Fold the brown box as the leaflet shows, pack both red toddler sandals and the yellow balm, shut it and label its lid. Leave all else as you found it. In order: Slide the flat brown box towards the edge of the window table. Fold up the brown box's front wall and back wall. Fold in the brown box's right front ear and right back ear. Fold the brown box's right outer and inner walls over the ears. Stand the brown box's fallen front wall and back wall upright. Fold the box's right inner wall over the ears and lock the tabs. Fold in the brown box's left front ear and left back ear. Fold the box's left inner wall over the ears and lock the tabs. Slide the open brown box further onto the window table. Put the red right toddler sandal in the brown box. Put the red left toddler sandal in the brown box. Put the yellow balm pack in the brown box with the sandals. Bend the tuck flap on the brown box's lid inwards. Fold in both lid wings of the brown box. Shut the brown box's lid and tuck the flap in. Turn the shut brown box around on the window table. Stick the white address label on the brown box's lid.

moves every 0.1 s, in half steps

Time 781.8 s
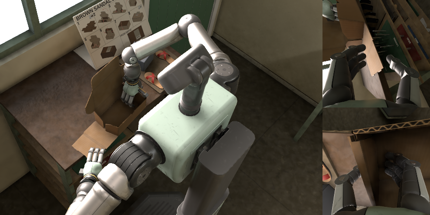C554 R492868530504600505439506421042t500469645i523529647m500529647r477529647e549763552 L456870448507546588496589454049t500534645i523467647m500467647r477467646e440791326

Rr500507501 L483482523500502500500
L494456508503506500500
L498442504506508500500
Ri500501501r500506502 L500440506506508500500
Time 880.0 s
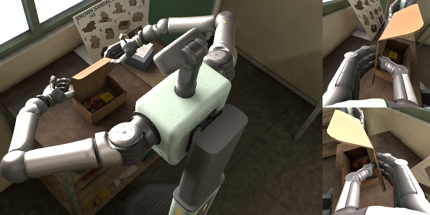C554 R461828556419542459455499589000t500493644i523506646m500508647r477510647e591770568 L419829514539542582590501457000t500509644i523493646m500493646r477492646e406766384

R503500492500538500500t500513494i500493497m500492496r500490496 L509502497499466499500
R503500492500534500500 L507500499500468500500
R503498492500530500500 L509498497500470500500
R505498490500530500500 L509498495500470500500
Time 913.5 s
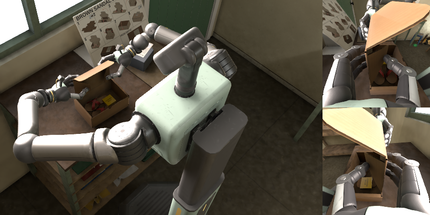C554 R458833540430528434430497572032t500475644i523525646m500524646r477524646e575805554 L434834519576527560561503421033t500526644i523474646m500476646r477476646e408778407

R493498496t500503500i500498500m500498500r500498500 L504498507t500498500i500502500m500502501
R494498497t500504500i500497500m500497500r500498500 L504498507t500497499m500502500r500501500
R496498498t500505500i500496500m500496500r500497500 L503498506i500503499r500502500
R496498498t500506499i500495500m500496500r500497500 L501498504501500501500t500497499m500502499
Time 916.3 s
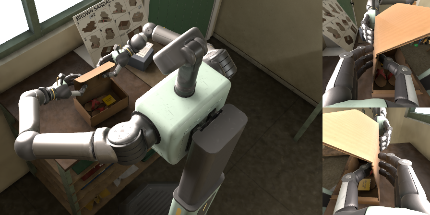C554 R455833540430528434431497572009t500486644i523513646m500512646r477512646e573805555 L434834522575528560561503421010t500514643i523486646m500486646r477486646e408779410

Rt500503499r500497499 Lt500497499i500503499m500503499r500503499
Ri500498499m500498499 Lt500497499r500503499
Rr500498500 Lt500497499
Rm500498499 Li500502500
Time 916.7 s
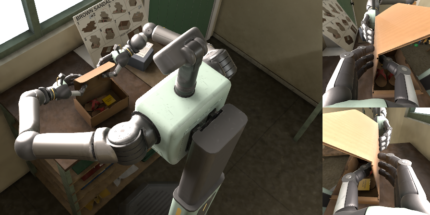C554 R455833540430528434431497572007t500486644i523512646m500511646r477511646e573805555 L434834522575528560561503421007t500513643i523487645m500488646r477488645e408779410

Ri500499500
R503498497t500502500m500499500r500499500 L500498497t500498500i500501500
R507498499500502500500t500501500i500499500m500499500r500500499 L499498493500502500500t500499500i500500499m500501500r500501500
R513498499t500499500i500501500m500501500r500501500 L497498491t500501500i500499500m500499500r500499500
R513498499500502500500 L497498491500502500500
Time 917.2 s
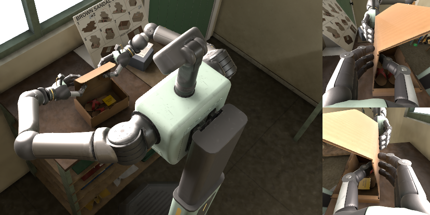C554 R456833540430528435431497573009t500486644i523513646m500512646r477512646e574805554 L433834521576528559560503420008t500513644i523487645m500487646r477488646e408778410

R511498500500502500500t500500499i500500499m500499500r500499500 L496498490500502500500t500500499i500501500m500500499r500500499
R514498500500502500500m500499500r500499500 L495498489i500500499m500500499r500500499
R516498502t500498500i500502500m500502500r500502500 L495498489t500502500i500497500m500497500r500498500
R513498502t500493500i500507500m500508499r500507499 L496498487t500507500i500492500m500492501r500492501
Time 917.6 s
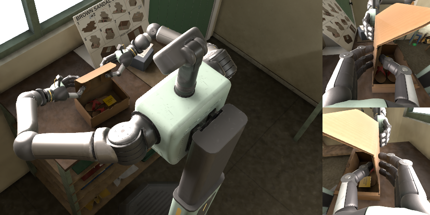C554 R459833541429528435432497573012t500484644i523514646m500514647r477514646e578805554 L432834519576528558560503420012t500515643i523485645m500485645r477486645e408778409

R513498502t500496500i500504500m500505499r500505499 L495498486t500505501i500495501m500495501r500494501
R517498506t500493500i500507500m500507499r500507499 L492498483t500508501i500494501m500494501r500492501
R520498509t500491500i500509500m500507500r500507500 L489498483t500511501i500493501m500493501r500492501
R520498509t500486500i500512500m500509501r500509501 L489500483t500516500i500488500m500490500r500490500
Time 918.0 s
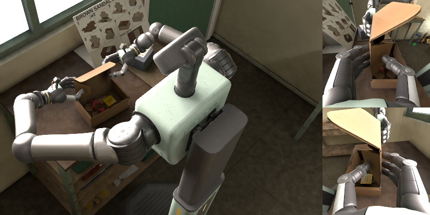C554 R463833543429528435432497573029t500475644i523523646m500522646r477522646e580804554 L430834516576528558560503420030t500525644i523477646m500477647r477477647e407777407

R520498509t500491501i500504501m500503501r500503501 L486500483t500509500i500496500m500498500r500498500
R519498512t500491500i500503501m500504501r500504501 L485498484t500506500i500497500m500497500r500498500
R519498515i500503500m500506500r500506500 L482498484i500496500m500496500r500496500
R517498515t500496500i500506500m500508500r500508500 L481498485t500503500i500494500m500492500r500493500
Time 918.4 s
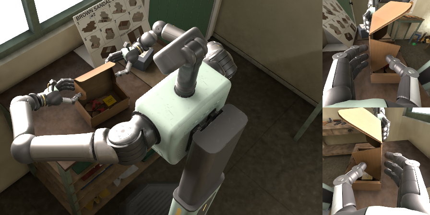C554 R466833546429528435432497573045t500466645i523529646m500528647r477528646e583803555 L426834513576528558560503420042t500533644i523471646m500472646r477472646e407776405

R517498515t500500501i500503500m500504500r500505500 L482498487t500501500i500496500m500495500r500495500
R515500516503500503500t500501500i500502500m500502500r500503500 L483498488501500501500
R514500517504500504500 L482498490504500504500
R512500516504500504500t500501500 L480500491504500504500
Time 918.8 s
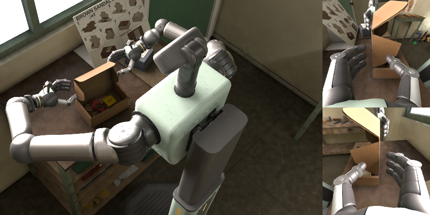C554 R469833550428528436432494573048t500466645i523531646m500531647r477532646e584801556 L421834511576528559560506420047t500534644i523468646m500469646r477468646e407775405

R510500513504500504500 L485500493504500502500
R507500507 L493500496
R503498500 L500500497501500501500
L503498497
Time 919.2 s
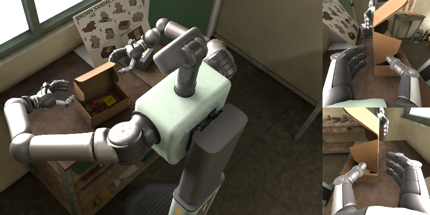C554 R470834552428527436432492573047t500466645i523532646m500531647r477532646e585801556 L420835510576528559560508420047t500534644i523468646m500469646r477468646e406775405

hold
hold
R504478502500502489500t500501500m500499500 L497512491493498498500t500501500i500499500m500499500r500499500
R507460502498504477500t500504500i500496500m500496500r500496500 L493528484486496497500t500505500i500495500m500495500r500495500
R508454503498506474500t500505500i500495500m500495500r500495500 L492532480485494495500t500508500i500492500m500492500r500492500
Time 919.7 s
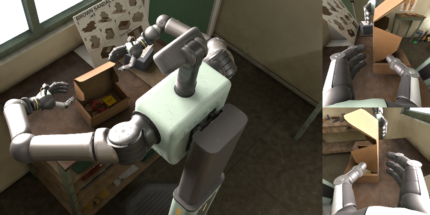C554 R471829552430533437433498574046t500467645i523531646m500531647r477531646e586799557 L419838508575530559561503421049t500534644i523467646m500468646r477467646e407775405

R508452503498506474500t500505500 L492532480483492494500t500511500i500489500m500489500r500489500
R507452504498504474500t500502500i500499500m500499500r500499500e492460524 L489532480483492494500t500512500i500488500m500488500r500488500
R506454503498504474500t500508498i500496499m500496499r500497499e489450529 L491532481486494497500t500513500i500488500m500488500r500488500
R495458494501502477500t500503500i500497500m500497500r500498500e478456526 L499524484490498498500t500513500i500488500m500488500r500488500
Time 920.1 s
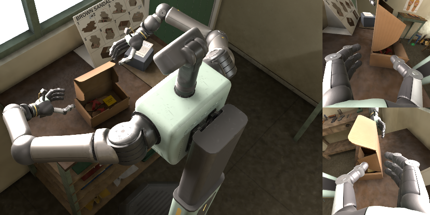C554 R472820553435545439437512577038t500472645i523527646m500527646r477527646e585790562 L416845504573534559565491425074t500546645i523454647m500455647r477455647e407777405

R483464488502498482500t500502500i500499500m500499500r500499500e465458525 L506516489496500501500t500513500i500488500m500488500r500488500
R476466484503496483500t500508498i500496499m500496499r500495499e456458523 L509512489498500504500t500513500i500488500m500488500r500488500
R476466484503498483500t500500501i500499500m500499500r500500501e454458521 L507512487497500506500t500512500i500488500m500488500r500488500
R478466482502498482500i500501500m500501500e451458518 L507512487t500511501i500488500m500488500r500488500
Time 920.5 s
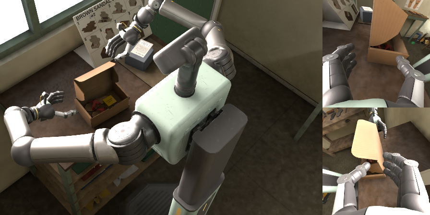C554 R468814551442554439438519576030t500476644i523524646m500524646r477525646e578781567 L417849502573537558565490425098t500559645i523442647m500442647r477442647e407777403

R476468484502496484500t500504499i500498500m500498500r500499500e447456517 L509512489497500503500t500513500i500489500m500488500r500488500
R467480474503496486500t500501500i500500501m500500501r500499500e446458513 L510512490497500503500t500511501i500492500
R457492463503498489500t500501500i500501501m500501501e447464508 L510510490498500504500t500510498i500489497m500489497r500489497
R454498461503498492500t500504499i500499500m500498500r500497500e446472504 L513510490t500512495i500489495m500489495r500489495
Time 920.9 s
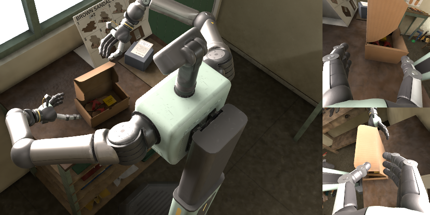C554 R460809545451562439439525575029t500478644i523524647m500524647r477524646e568773570 L419852500572540557565490425126t500573645i523428646m500428646r477428646e407778401

R453498459504498493500t500499501i500499500m500498500r500499500e443482498 L513508490499500501500t500513493i500487493m500487493r500487493
R456500459504498493500t500501500m500498500 L512508492497500503500t500515491i500488493m500488493r500488493
R454498458503498492500t500498501i500498500r500499500 L512510492t500510494i500492495
R454498461503498492500 L513510490499500501500
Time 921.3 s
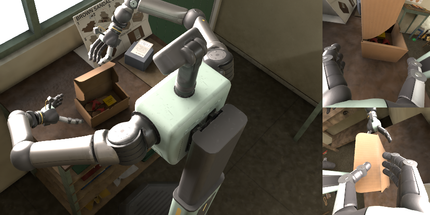C554 R451809538455566440439527575026t500478645i523523647m500522647r477523646e555770569 L421854499571542557566490425126t500585639i523415640m500415640r477415640e407778400

R454498458504498493500e435478490 L513508490500500503500t500503498
R456498459504498493500r500499500e439470488 L512508492498500504500
R459498462504498493500m500499500r500499500e438474484 L514508492
R471502472504500496500 L514506495
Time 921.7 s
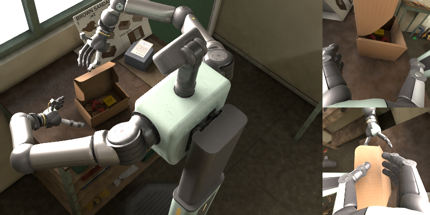C554 R439809528461571441440529574027t500477645i523522646m500522647r477522646e542765566 L424857497570544556566490425126t500589636i523412638m500412638r477412638e408779398

R484504480503500497500 L511506500
R491504484503500497500 L513504502
R490506487504498499500 L514504503
R492506486 L513504502e500496506
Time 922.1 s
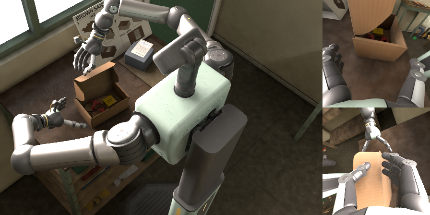C554 R436810524463573442440529575026t500477645i523522646m500521647r477521646e536764564 L426858497570544556566490425126t500590636i523412638m500412638r477412638e408780397

R492504486503500500500 L511504500e498498507
R496502490 L508500500
hold
hold
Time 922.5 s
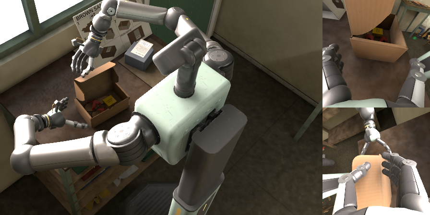C554 R434811522463574443440527575026t500477645i523522646m500521647r477521646e535764564 L427859497570543556566490425126t500590636i523412638m500412638r477412638e408780397

hold
hold
hold
R504498502
hold
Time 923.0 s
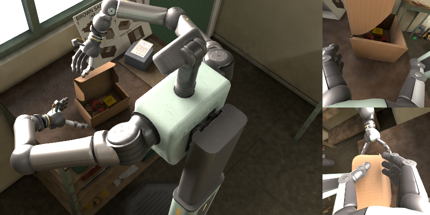C554 R434811522463574443440527575026t500477645i523522646m500521647r477521646e535765564 L427859497570544556566490425126t500590636i523412638m500412638r477412638e408780397

hold
hold
R503504497503500503500t500501500i500499500m500499500r500499500 L515502507m500501501r500501501
R504512496506500503500 L528504515t500497502i500502501m500503502r500503502
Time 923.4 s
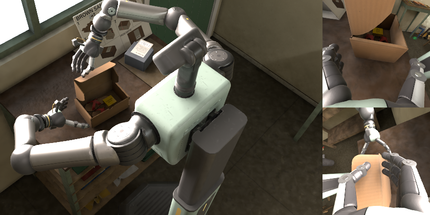C554 R434812523463574444440527575026t500477645i523522646m500521647r477521646e535765564 L427859497570544556566490425126t500590636i523412638m500412638r477412638e408780398

R507514496506500503500 L533502518t500500501i500501501m500501501r500501501
R507512496505500506500 L531502518t500499501i500501501m500502501r500502501
R507510496505500506500 L524500513t500492504i500505503m500506503r500506503
R506510497504500504500 L514498509t500496503i500503502m500503502r500503502
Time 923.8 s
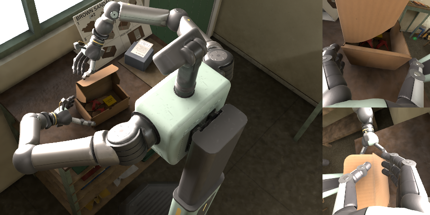C554 R435815522460575447439521576024t500479645i523521646m500520647r477520646e538767564 L434860502570544556566490425126t500588637i523414639m500415640r477415640e409782399

R503510497503500503500 L508498506t500494503i500502501m500502501r500502501
R504510496504500502500t500499500 L508498506t500491504i500503501m500503501r500503501
Lt500498501i500499500m500501500r500501500
L504498502t500502499i500500501m500499499r500499499
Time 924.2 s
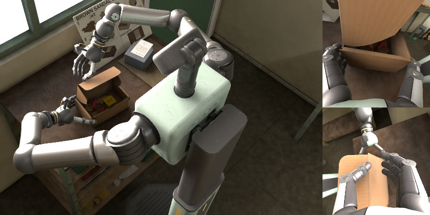C554 R435817522459576449438518577024t500479645i523521646m500520647r477520646e538768565 L435860503570543556566490425126t500582641i523417641m500419642r477419642e409783400

Lt500504498i500499500m500498499r500498499
Lt500504499
Rt500498501 Lt500503499m500499500r500499500
hold
Lt500499500
hold
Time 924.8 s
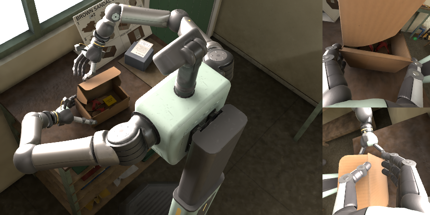C554 R435817522459576449439518577024t500478645i523521646m500520647r477520646e538768565 L435860503570543556566490425126t500587638i523416641m500416641r477416641e409783400

R504502496t500499500i500499500 Lt500498501
R512504486496500498500
R520506475493500496500
R525506471493498496500
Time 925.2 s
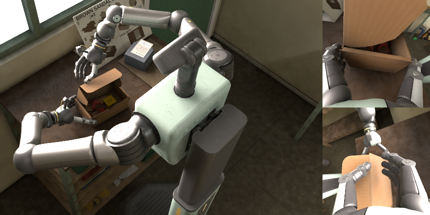C554 R437817519460575447439521576024t500479645i523520646m500520647r477520646e539769565 L435860503570543556566490425126t500586639i523416641m500417641r477416641e409783400

R526508472495500494500t500497501i500502500m500502500r500502500 Lt500498501
R522510477500500500500t500492501i500506500m500506500r500505500
R519510479507500504500t500488500i500509500m500509500r500509500
R518510481508500506500t500487500i500509500m500509500r500508500e515502505
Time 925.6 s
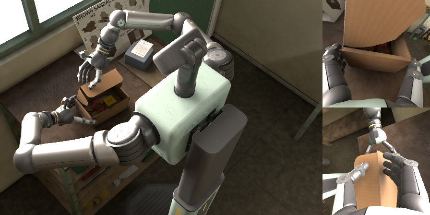C554 R442819514461575447439522576035t500472645i523524646m500525647r477524646e542772565 L435860503570543556566490425126t500585639i523416641m500417641r477416641e409783400

R516508482510500507500t500489499m500506500r500506500e515502505
R516508482510500507500r500503500
R516508482508500509500t500494499i500503500m500503500r500502500
R516510482508500509500t500493499i500506500m500505500r500505500
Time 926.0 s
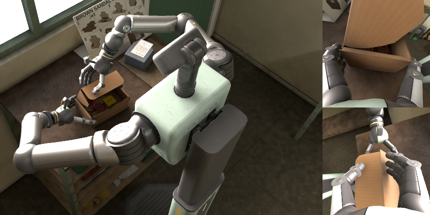C554 R445822510455576453438512577053t500461644i523531646m500531647r477534647e546774566 L435860503570543556566490425126t500585639i523416641m500417641r477416641e409783400

R515512483510500507500t500491499i500508500m500508500r500508500
R515512483511500509500
R515514483511500509500r500504500
R515514483511500509500t500499501i500499500m500499500
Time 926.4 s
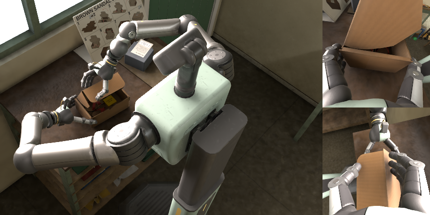C554 R447824507451577458437503578067t500454644i523538646m500538647r477543647e549776566 L435860503570543556566490425126t500585639i523416641m500417641r477416641e409783400

R515512486511500509500t500506501i500496500m500496500r500496500
R513512488512500510500t500511501i500495500m500494500r500493500
R512514489512500510500t500514500i500494500m500494499r500491500
R510516490512500510500t500510499i500497499
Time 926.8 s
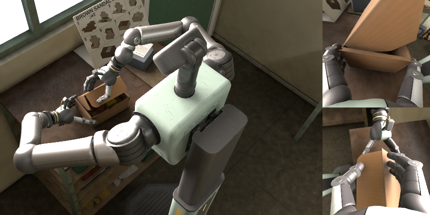C554 R449827504445576466438489577053t500462645i523533646m500532646r477540647e552778566 L435860503570543556566490425126t500585639i523416641m500417641r477416641e409783400

R506514492511500509500t500506500i500497500m500496500r500494500
R506508495505500506500i500497500m500497500r500494500
R504502499503500503500t500501500
Rm500498500
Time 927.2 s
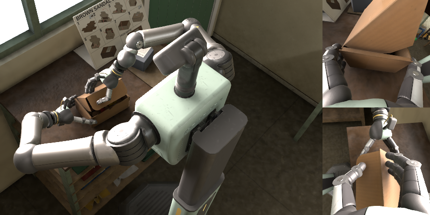C554 R450829504442576470438483577047t500465644i523530646m500529646r477536647e554780566 L435860503570543556566490425126t500585639i523416641m500417641r477416641e409783400

hold
Rt500499500
Rr500498499
hold
Rm500501500
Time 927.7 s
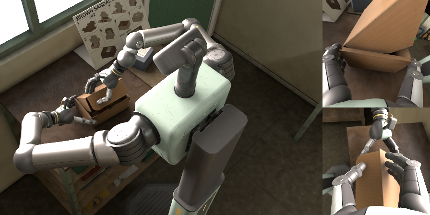C554 R450829504442576470438483577047t500464644i523529646m500528646r477536646e554780566 L435860503570543556566490425126t500585639i523416641m500417641r477416641e409783400

R501500499501500501500r500498500
R503504500510500507500t500499500i500502500m500502500r500499500
R507510502518500516500i500505500m500505500
R508512503524500519500i500506500m500507500r500501500
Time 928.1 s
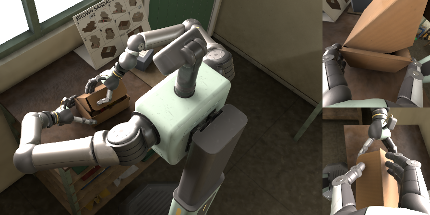C554 R450830504438574475439475575050t500463644i523531646m500530646r477536646e555782566 L435860503570543556566490425126t500585639i523416641m500417641r477416641e409783400

R507510502525500520500t500501500i500502500m500502500
R506510500524500519500i500499500m500499500r500499500
R503510500522500518500t500507500i500495500m500494500r500495500e523522495
R501510499521500519500t500514498i500492499m500492499r500492499e526524492
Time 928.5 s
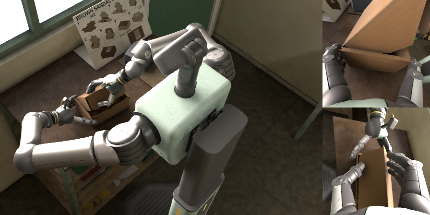C554 R451832504428568487444454569052t500463644i523532646m500532646r477536646e560786565 L435860503570544556566490425126t500585639i523416641m500417641r477416641e409783400

R503512497522500520500t500521495i500489498m500489498r500489498e530530488
R504516496525500520500m500490498r500490498
R506518495526500522500t500513497i500492499m500490499r500491499 Lt500501500
R509524492526500522500t500503501i500496500m500494500r500495500 Lt500501500
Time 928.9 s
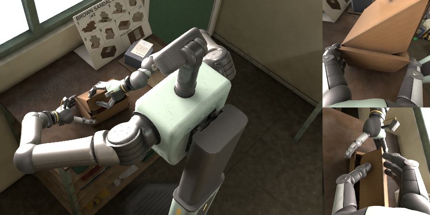C554 R451834503420560496451437560028t500479641i523523645m500525645r477527645e567794562 L435860503570544556566491425126t500585639i523416641m500416641r477416641e409783400

R512528489524502519500t500498502i500499501m500497500r500498501
R513530490519502518500t500496502i500501501m500499500r500500501 Lt500499500i500502501
R512530492517502515500t500495502i500504501m500502501r500501501 Lt500499500
R507520496511502509500t500494502i500506501m500505501r500502501
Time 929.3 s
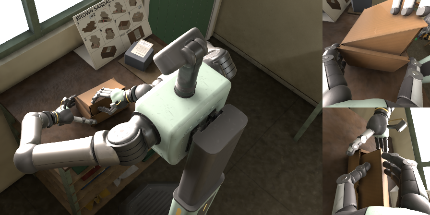C554 R453841501413548506460422548030t500476643i523522646m500523646r477526646e572805555 L435860503570544556566490425126t500585640i523415640m500416640r477416641e409783400

R504508499t500494502i500506501 Lm500502501
Rm500504500
Rt500497501m500502500 Li500503501
R500498500501500501500 Li500503502
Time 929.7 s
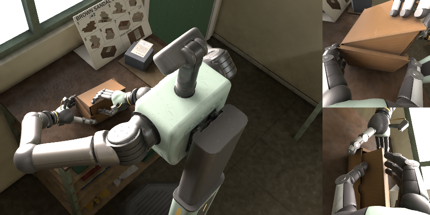C554 R454842501412547507462421547041t500469645i523527646m500528647r477529647e572806554 L435860503570544556566490425126t500585639i523416640m500416640r477416641e409783400

Rm500499500r500498499
Rm500499500 Lm500502502
R503500500t500500499i500502500m500501500r500499499 Lm500503502
R507500499495504494500t500496499i500506500m500505500r500503499e494488508
R513500499488508484500t500495499r500504500 Li500503502
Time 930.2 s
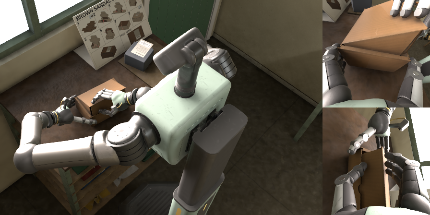C554 R454842501412547507461421547043t500468645i523528646m500528647r477530647e571805554 L435860503570543556566490425126t500585639i523416641m500416641r477416641e409782400

R516500499484508480500m500504500 Li500503501
R517498498485510478500t500498500r500502500 Lm500500499
R517500498486510480500t500501500 Li500501500m500499499
R516500496486508480500r500498500e479498504 Lm500498499
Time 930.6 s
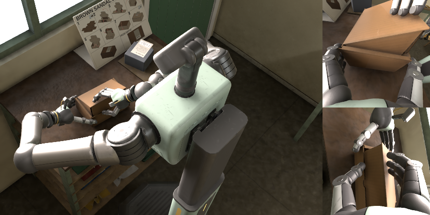C554 R457842501422562507454434560051t500464645i523533646m500533647r477537647e570802556 L435860503570543556566490425126t500585639i523419642m500418642r477416641e409782400

R520508501488508478500t500499500i500503500m500503500r500499500e466500499
R524516505491508479500r500498500e462508492 Li500499500
R528522506492508477500
R531524507494508476500r500496499 Li500499499
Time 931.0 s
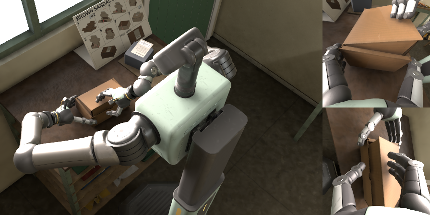C554 R462845502432573507449446567054t500464645i523535646m500535647r477539647e563804555 L435860503570544556566490425126t500585639i523417642m500416641r477416641e409783400

R528524506495508480500r500495499 Li500499499
R521524505496506487500
R517524503499502493500r500496500
R514522503502500496500r500496500
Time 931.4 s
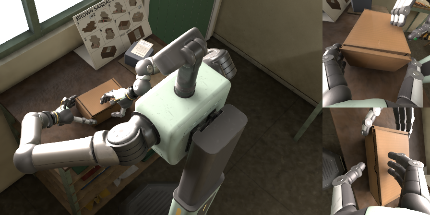C554 R466849503439579508447453570054t500463645i523535646m500535647r477536646e560805554 L435860503570543556566490425126t500585639i523417641m500416641r477416641e409783400

R511516503
R506508500
Rr500496501
R501504499
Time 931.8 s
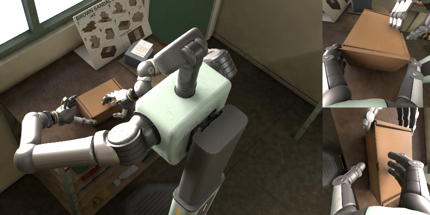C554 R467852504440580509446452569054t500463645i523535646m500535647r477539647e562805554 L435860503570544556566490425126t500585639i523417641m500416641r477416641e409783400

hold
Rr500493500
Rr500492500
Rr500491500
Rr500490499
R507484502496498501500t500503500i500497500m500497500r500495500
R519444512493492504500t500504500i500495500m500495500r500494500
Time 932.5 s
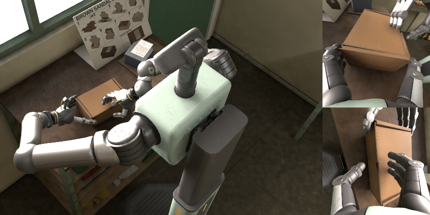C554 R468851504440579508446452569054t500464645i523535646m500535647r477534647e563805554 L435860503570543556566490425126t500585639i523417641m500416641r477416641e409783400

R524428516493492507500t500501500i500499500m500499500r500499500
R517456509t500505500i500498500m500498500r500497500
Rt500501500r500499500
R500498497500498500500t500503500i500498500m500498500r500498500
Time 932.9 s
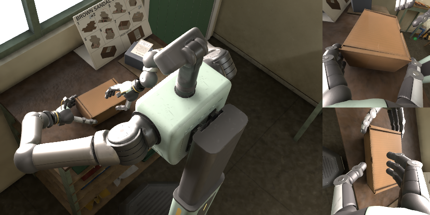C554 R471841506437578504445453569048t500467645i523532647m500532647r477532647e566800558 L436860503570544556566490425126t500585639i523417641m500416641r477416641e409783400

Rt500508498i500495499m500495499r500495499
Rt500501500i500499500m500499500r500499500
R511492512504494504500t500502500i500498500m500498500r500497500 L501494499497500503500t500504498i500496498m500497498r500497498
R529480539512482513500t500503501i500496501m500496501r500496501 L500484497496500507500t500507495i500493495m500493495r500493495
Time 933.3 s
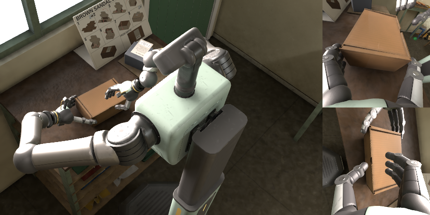C554 R471841507436577503444451567042t500470644i523530646m500530646r477529647e569799558 L435860503570544556566490425126t500585639i523416641m500416641r477416641e409782400

R542472559521472519500m500495500r500495500 L499476499494500511500t500508494i500492494m500492494r500492494
R548466568525468523500t500504500i500495500m500495500r500495500 L499474499493500513500
R545470568526470525500t500505500i500495500m500495500r500495500 L503474500490500515500
R541480569526470525500t500502500i500499500m500499500r500499500 L513474507485502522500
